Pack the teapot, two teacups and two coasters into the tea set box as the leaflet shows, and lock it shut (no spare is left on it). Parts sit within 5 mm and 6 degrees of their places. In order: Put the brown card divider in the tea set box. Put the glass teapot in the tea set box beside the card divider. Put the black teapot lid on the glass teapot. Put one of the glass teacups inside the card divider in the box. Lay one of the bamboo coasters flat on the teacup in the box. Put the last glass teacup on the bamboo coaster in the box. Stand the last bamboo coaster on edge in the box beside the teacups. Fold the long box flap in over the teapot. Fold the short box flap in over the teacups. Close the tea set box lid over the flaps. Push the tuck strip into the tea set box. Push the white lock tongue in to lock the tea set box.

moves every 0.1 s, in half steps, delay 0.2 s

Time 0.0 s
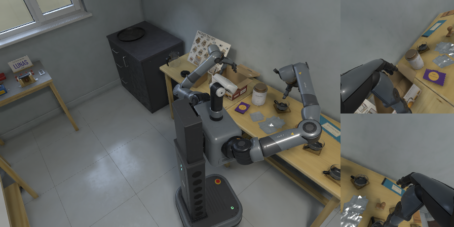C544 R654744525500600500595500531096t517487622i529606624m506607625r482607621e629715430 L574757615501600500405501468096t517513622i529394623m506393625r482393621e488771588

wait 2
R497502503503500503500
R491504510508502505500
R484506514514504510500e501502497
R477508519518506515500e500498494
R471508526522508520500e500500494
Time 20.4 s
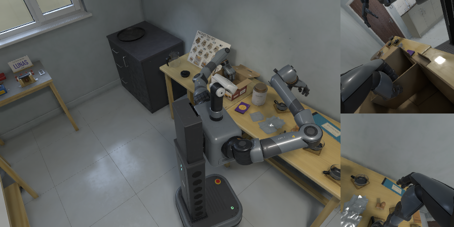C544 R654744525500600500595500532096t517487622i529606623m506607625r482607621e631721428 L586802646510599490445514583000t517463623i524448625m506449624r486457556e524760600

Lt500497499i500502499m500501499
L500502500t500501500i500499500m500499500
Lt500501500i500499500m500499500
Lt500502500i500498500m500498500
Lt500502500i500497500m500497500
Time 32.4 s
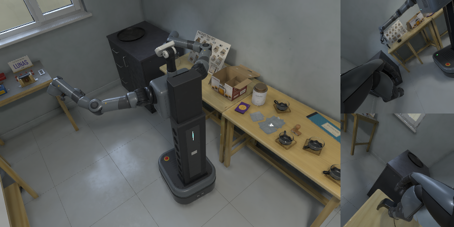C544 R462786752500600500434500575045t517516623i526577624m506577625r487540567e541742670 L301776594508599512426514434016t517469624i525437625m506437624r487460566e353748538

hold
R503516503499506498500
R506532504499510498500
R503542503500508500500
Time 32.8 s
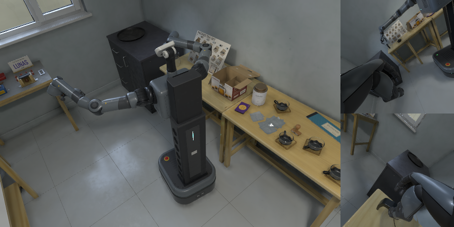C544 R462786752500600500434500575045t517516623i526577624m506577625r487540567e541742670 L300776594508599511426514434016t517469624i525437625m506437624r487460566e353748538

R503544501
R500538500
R500530500
R500516500
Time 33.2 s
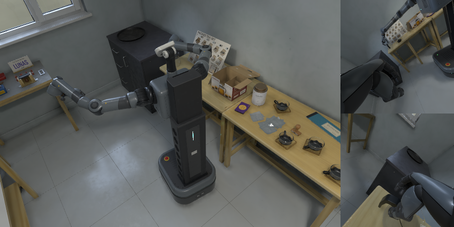C544 R463795753500600500438500578045t517516623i526577624m506577625r487540567e541746670 L300776594508599511426514434016t517469624i525437625m506437624r487460566e353748538

hold
hold
Rt500503500i500498500m500497500
Rt500505500i500496500m500495500
Ri500496500m500495500
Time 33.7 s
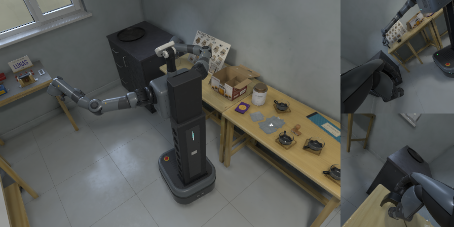C544 R462799753500600500438500578045t517516623i526577624m506577625r487540567e541747670 L300776594508599511426514434016t517469624i525437625m506437624r487460566e353748538

Rt500504500i500496500m500495500
Rt500503500i500496500m500495500
Rt500503500i500496500m500495500
Rt500503500i500496500m500495500
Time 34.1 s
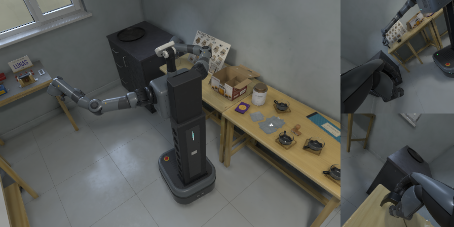C544 R463799753500600500438500578036t517520623i526573624m506573625r487540567e541747670 L300776594508599511426514434016t517469624i525437625m506437624r487460566e353748538

Rt500503500i500496500m500499500
Rt500503500i500496500m500501499
Rt500503500i500496500m500502499
Rt500504500i500496500m500501500
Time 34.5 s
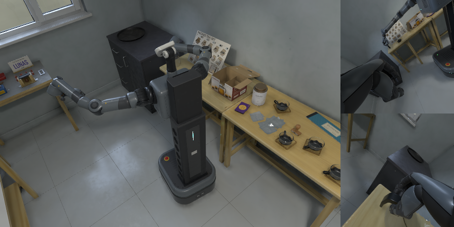C544 R463799753500600500438500578027t517524623i525568624m506567625r487540567e541747670 L300776594508599511426514434016t517469624i525437625m506437624r487460566e353748538

Ri500501500
Rt500504500m500501500
Rt500505499i500497499m500497499
Rt502519494i499489497m500491497r500500497
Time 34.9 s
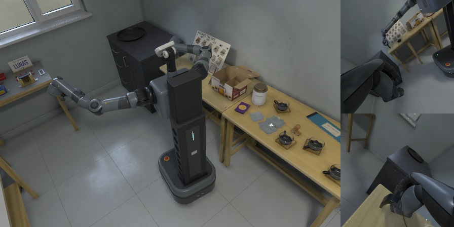C544 R463799753500600500438500578023t517527623i525565625m506569624r487540567e541747670 L300776594508599511426514434016t517469624i525437625m506437624r487460566e353748538

Rt503530487i499482494m500485494
Rt504532485i498481493m500486494r500500497
Rt504532485i498480493m500486494r500500497
Rt504531486r500500497
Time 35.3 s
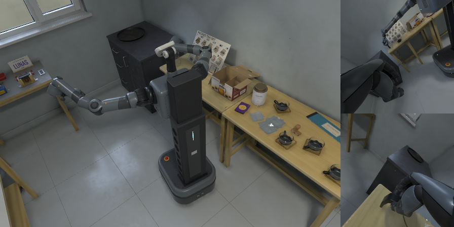C544 R463799753500600500438500578018t517531623i525565624m506565623r487540565e541747670 L300776594508599511426514434016t517469624i525437625m506437624r487460566e353748538

Rr500500497
Rr500500497
hold
Rr500501497
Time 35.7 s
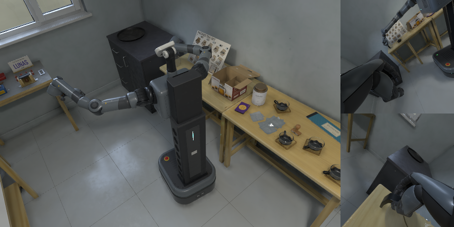C544 R463799753500600500438500578017t517532622i525565624m506565623r487540561e541747670 L300776594508599512426514434016t517469624i525437625m506437624r487460566e353748538

R500496500
R500486500
R500470500r500501499
R499452496500500500500
